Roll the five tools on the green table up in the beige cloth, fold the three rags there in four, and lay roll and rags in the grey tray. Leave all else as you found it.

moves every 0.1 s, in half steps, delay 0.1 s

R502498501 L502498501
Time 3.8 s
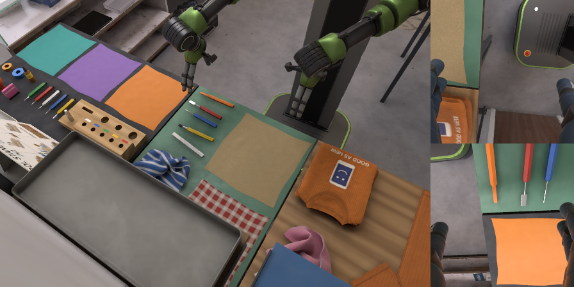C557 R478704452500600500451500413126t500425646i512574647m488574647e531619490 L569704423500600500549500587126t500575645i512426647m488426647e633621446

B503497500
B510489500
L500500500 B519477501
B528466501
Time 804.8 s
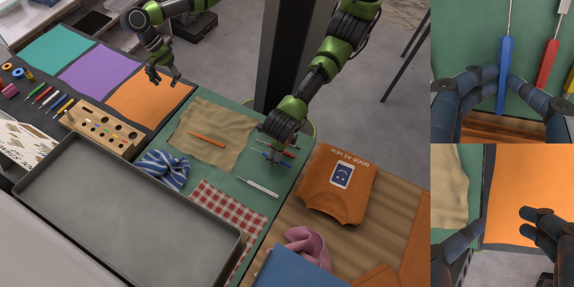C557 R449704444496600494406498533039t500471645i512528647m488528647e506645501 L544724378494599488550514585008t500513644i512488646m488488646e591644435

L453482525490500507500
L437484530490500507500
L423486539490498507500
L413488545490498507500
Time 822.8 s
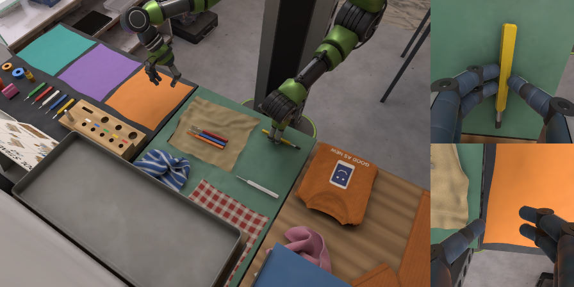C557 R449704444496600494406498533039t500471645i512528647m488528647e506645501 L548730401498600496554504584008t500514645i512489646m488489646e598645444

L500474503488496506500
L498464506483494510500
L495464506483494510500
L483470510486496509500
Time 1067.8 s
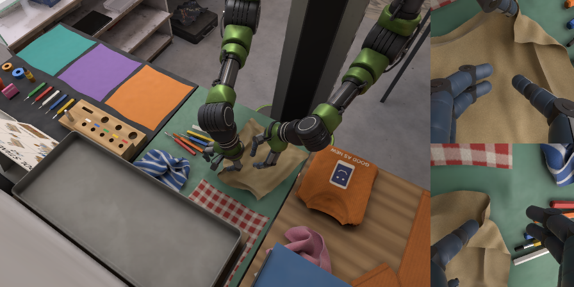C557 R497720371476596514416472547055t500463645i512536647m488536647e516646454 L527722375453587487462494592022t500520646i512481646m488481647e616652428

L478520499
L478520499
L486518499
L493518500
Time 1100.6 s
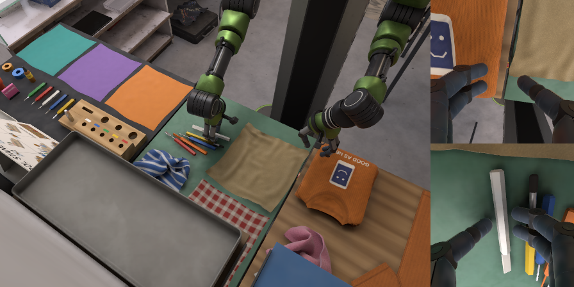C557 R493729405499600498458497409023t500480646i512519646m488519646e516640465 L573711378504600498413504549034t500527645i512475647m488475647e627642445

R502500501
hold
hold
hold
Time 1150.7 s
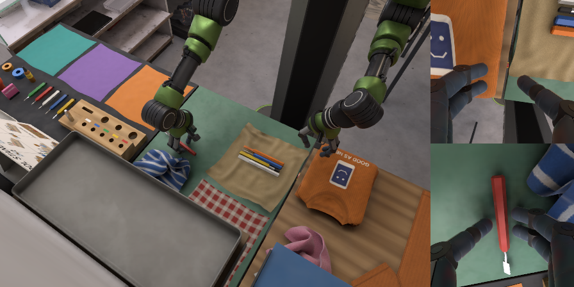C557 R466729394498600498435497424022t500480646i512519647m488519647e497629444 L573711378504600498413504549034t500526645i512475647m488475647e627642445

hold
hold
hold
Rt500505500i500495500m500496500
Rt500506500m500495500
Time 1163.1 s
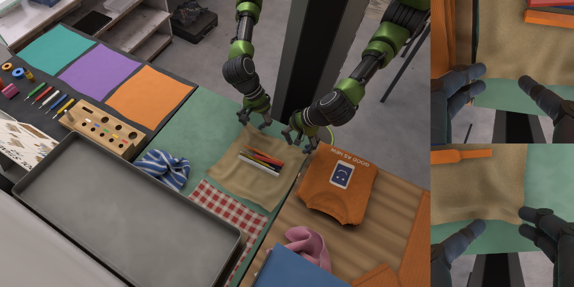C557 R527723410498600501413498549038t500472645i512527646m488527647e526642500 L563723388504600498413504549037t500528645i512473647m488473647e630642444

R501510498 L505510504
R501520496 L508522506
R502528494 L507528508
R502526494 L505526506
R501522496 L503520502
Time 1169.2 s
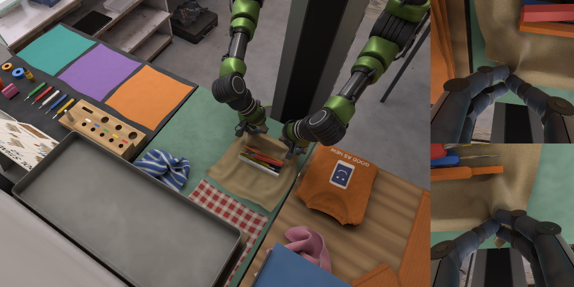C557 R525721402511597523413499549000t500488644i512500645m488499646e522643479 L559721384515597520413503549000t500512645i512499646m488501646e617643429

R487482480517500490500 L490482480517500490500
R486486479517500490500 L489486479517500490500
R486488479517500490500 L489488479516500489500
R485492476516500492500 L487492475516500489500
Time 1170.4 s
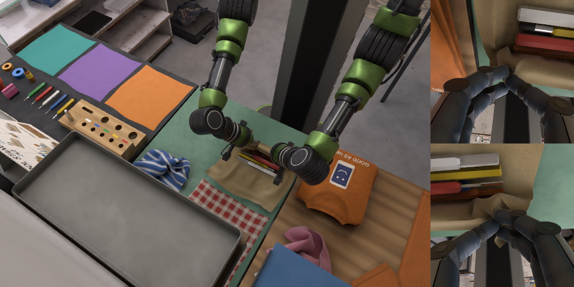C557 R518717390525585547412499548000t500488644i512500645m488499646e512634448 L552717371529585544414503550000t500512645i512499646m488501646e598635402

R486506482507500498500 L490508480505500496500
R488510483507500498500 L490510480505502496500
R488512486505500496500 L492510481505502496500
R492508491 L495508486504500498500
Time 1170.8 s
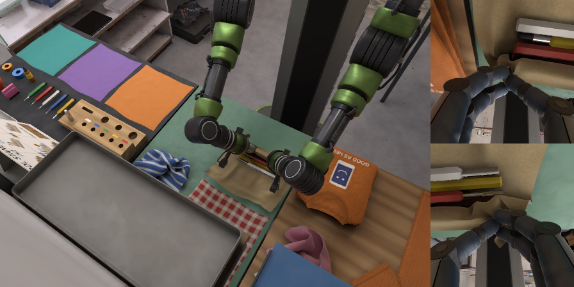C557 R516719387526582550412498548000t500488644i512500645m488499646e508628438 L550719367531582548414503551000t500512645i512499646m488501646e592629393

R495504496
L502500501
hold
hold
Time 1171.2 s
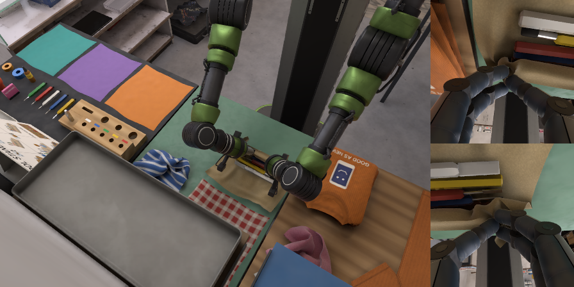C557 R515720386527582551412499548000t500488644i512500645m488499646e507626435 L549720367531582549414503550000t500512645i512499646m488501646e590627390

hold
hold
hold
hold
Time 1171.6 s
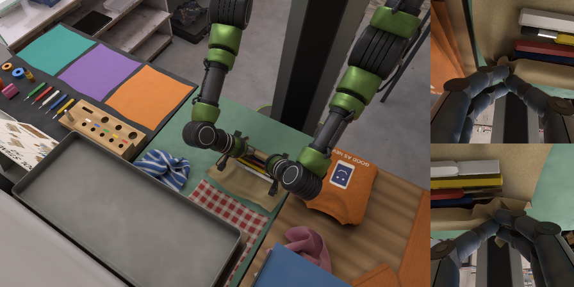C557 R515720386527582551412499548000t500488644i512500645m488499646e507626435 L549720367531582549414503550000t500512645i512499646m488501646e590627390

hold
hold
hold
hold
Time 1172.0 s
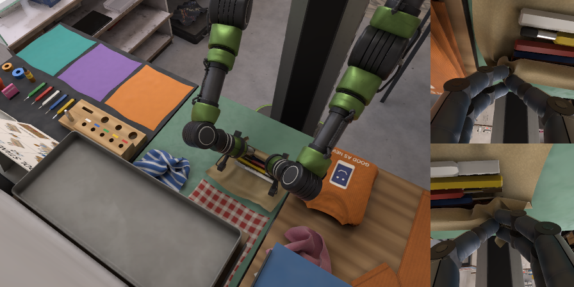C557 R515720386527582551412499548000t500488644i512500645m488499646e507626435 L549720367531582549414503550000t500512645i512499646m488501646e590627390

hold
hold
hold
hold
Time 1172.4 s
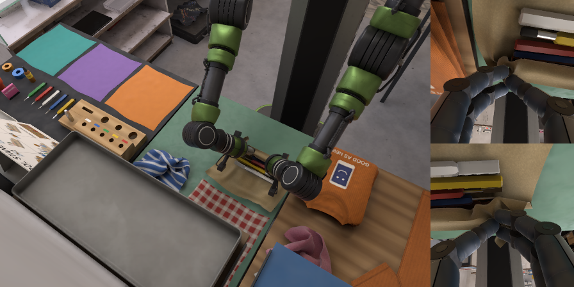C557 R515720386527582551412499548000t500488644i512500645m488499646e507626435 L549720367531582549414503550000t500512645i512499646m488501646e590627390

hold
hold
hold
hold
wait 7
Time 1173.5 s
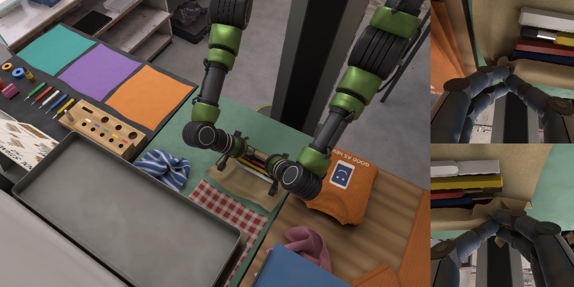C557 R515720386527582551412499548000t500488644i512500645m488499646e507626435 L549720367531582549414503550000t500512645i512499646m488501646e590627390

hold
hold
hold
hold
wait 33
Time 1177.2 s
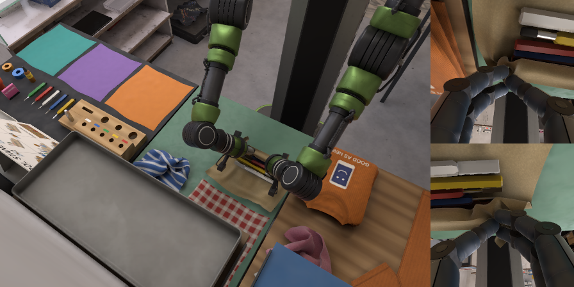C557 R515720386527582551412499548000t500488644i512500645m488499646e507626435 L549720367531582549414503550000t500512645i512499646m488501646e590627390

hold
hold
hold
hold
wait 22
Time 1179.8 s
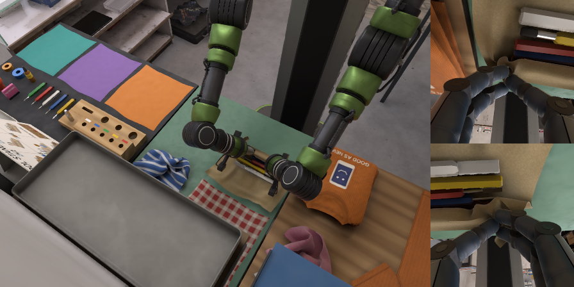C557 R515720386527582551412499548000t500488644i512500645m488499646e507626435 L549720367531582549414503550000t500512645i512499646m488501646e590627390

hold
hold
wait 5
R499504502 L501504498
R497510500 L501510496
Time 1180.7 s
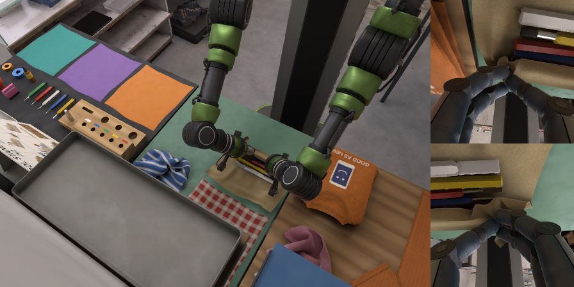C557 R515720386527582551412499548000t500488644i512500645m488499646e507626435 L549720367531582549414503550000t500512645i512499646m488501646e590627390

R494514498 L499514494
R494514498498500503500 L501514496
hold
R499504504 L503504500
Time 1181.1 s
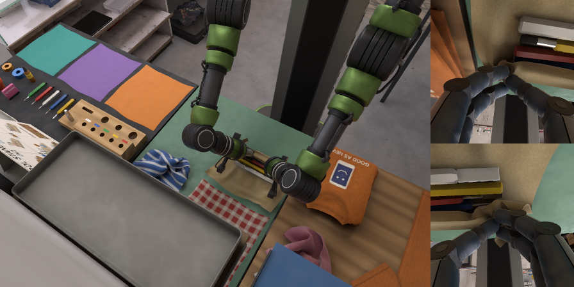C557 R514722385527582550413499548000t500487644i512500645m488498646e506623430 L549723366531582549414503550000t500512645i512499646m488501646e586622385

hold
hold
R499498504
hold
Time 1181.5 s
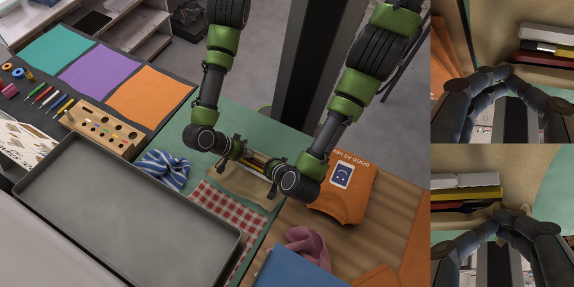C557 R514723385526583550413499548000t500487644i512500645m488498646e506623430 L549723366531582549414503550000t500512645i512499646m488501646e585621384

hold
hold
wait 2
Rt500508497i500498498m500495497 Lt500489495i500505496m500505496
Rt500498500i500511501m500510500 Lt500501499i500491500m500490500
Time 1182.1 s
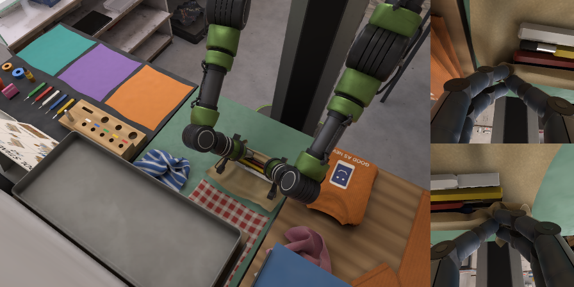C557 R514723385526583550413499548000t500487644i512500645m488498646e506623430 L549723365531582549414503550000t500512645i512499646m488501646e585621384

Rt500488501i500523502m500524501 Lt500512500i500478500m500476500
Rt500485502i500525502m500524501 L503496502t500516501i500476501m500475501
Rm500520501 Lm500478501
Rm500511500 Lm500489500
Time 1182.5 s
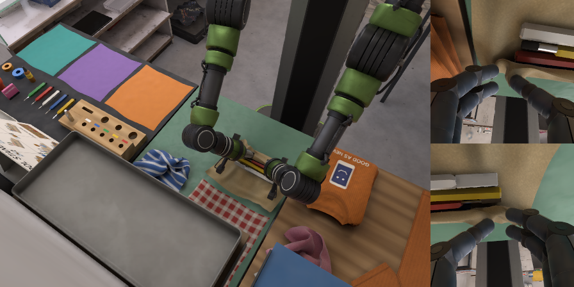C557 R514723385526583550412498548026t500477645i512520646m488518647e506623430 L549723365531582548414503550026t500523645i512480647m488481646e586621384

Rt500498500 Li500497500m500496500
hold
hold
hold
hold
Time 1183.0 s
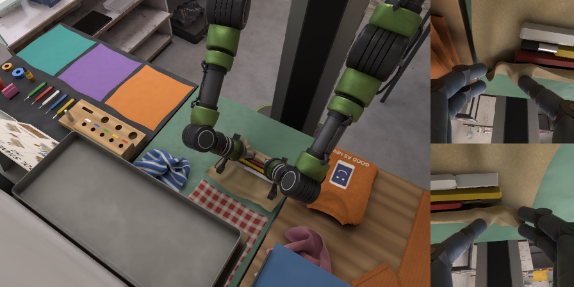C557 R514723385526583550412498548036t500473646i512526647m488526647e506623430 L549723365531582548414503550036t500527645i512474647m488474646e586621384

hold
R502494504
hold
hold
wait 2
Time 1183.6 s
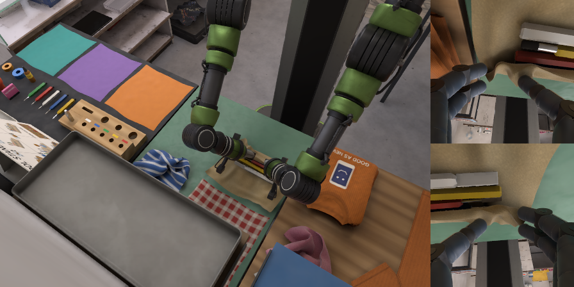C557 R514723385526583550412498548036t500473646i512526647m488526647e506623431 L549723365531582548414503550036t500527645i512474647m488474646e586621384

R500482497496500502500 L498482499496500502500
R498468493492500504500 L496468495491500506500
R496460495491500506500 L496460495487500508500
R500464500488500506500 L500464500487500508500
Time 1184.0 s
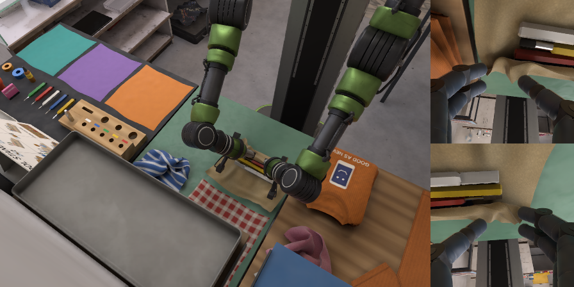C557 R514719383524585547413498548036t500473646i512526647m488526647e508629438 L548719364529584545414503550036t500527645i512474647m488474646e591628392

R502474504486500509500 L502474504484500508500
R504484508480498510500 L505484506480500510500
R506490512478500513500 L508490513478500513500
R508492519475500513500 L511490518475500513500
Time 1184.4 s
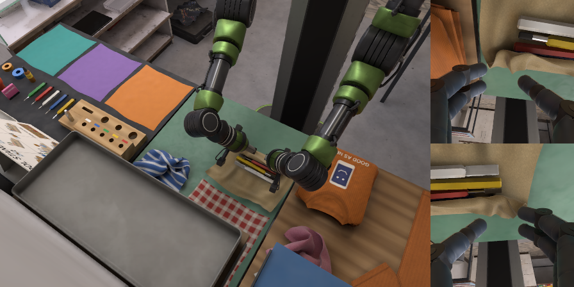C557 R514715384519591538412498548036t500473646i512526647m488526647e512635449 L549716364524591535413503550036t500527645i512474647m488474646e598635402

R513492525475500513500 L513492525474500515500
R517494530475500513500 L517492530474500515500
R521496536476500515500 L519496535475500513500
R523496540476500515500 L523496540476500515500
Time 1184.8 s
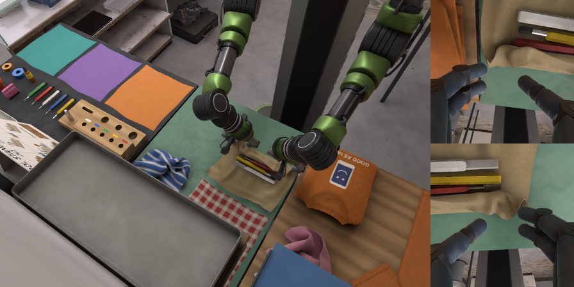C557 R516715388512596525413498548036t500473646i512526647m488526647e516639461 L550715368516596522413503549036t500527645i512474647m488474646e606640413

R525498544475500513500 L525498544475500513500
R525498547475500513500 L528498546476500515500
R519498535483500510500 L519498535483502510500
R510498520
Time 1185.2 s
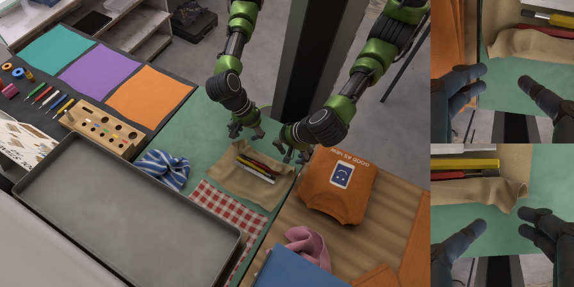C557 R520714395503599510413498549036t500473646i512526647m488526647e523643481 L555715376508599507413503549036t500527645i512474647m488474646e618643430

hold
R500502500
L500500500
hold
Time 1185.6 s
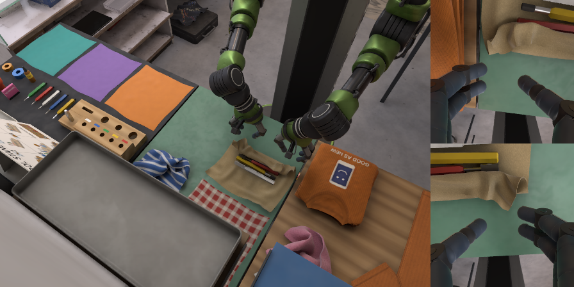C557 R520714395503600509413498549036t500473646i512526647m488526647e523643482 L555715376507600506413504549036t500527645i512474647m488474646e619643431

hold
L504498505
L504498505
hold
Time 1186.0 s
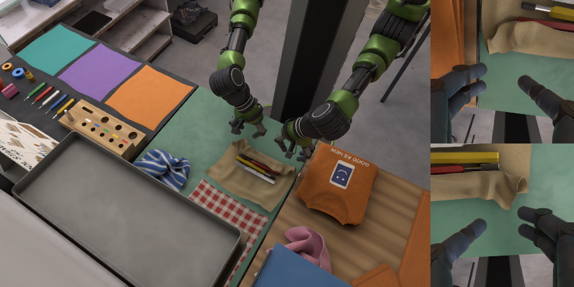C557 R520714396503600509413498549036t500473646i512526647m488526647e523643482 L555715376507600506413503549036t500527645i512474647m488474646e619643431

hold
hold
hold
R500502517494500508500t500497500i500503500m500503500 L509494492497500500500
